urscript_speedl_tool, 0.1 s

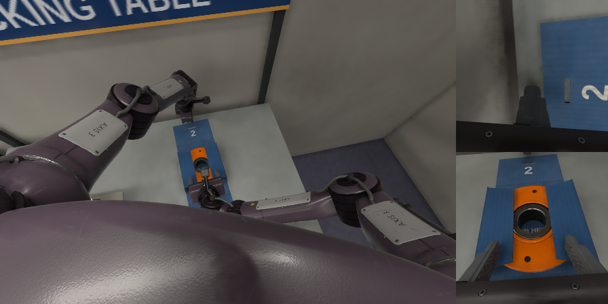R -90 711 273, -22 64 74, 96 0 28, 86. L -180 752 575, -7 97 23, 11 23 -97, 0. Base. Head 12 62. Camera 772, 0 88 47, 100 0 0

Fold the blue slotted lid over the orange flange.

speedl(in_tool([-0.001, 0.001, -0.005, 0.00, 0.00, 0.00]), a=5) # right
rq_move(55) # right
speedl(in_tool([0.006, 0.024, 0.015, 0.05, 0.04, 0.07]), a=5) # left
rq_move(255) # left
set_base([0.000, 0.000, 0.00])
set_head([0.00, 0.00])
